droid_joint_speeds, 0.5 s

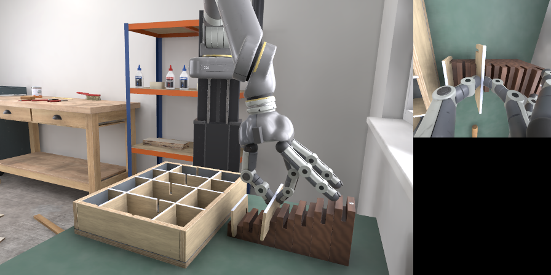R joints -1 67 15 75 -15 39 -71, 716 182 97, 7 21 -97, 31 93 22, 0, tips 0 -14 175, 30 119 161, 0 9 178, -30 116 165. Torso joints 914. Camera 1328 100 332, -98 -11 -19, -11 99 3

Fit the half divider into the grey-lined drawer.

[-0.02, -0.19, -0.03, 0.11, 0.00, 0.08, 0.08, 1.00, 0.000, 0.000, 0.000, 0.000, -0.024, 0.016, 0.000, -0.002, 0.001, 0.000, -0.015, 0.009, 0.000]
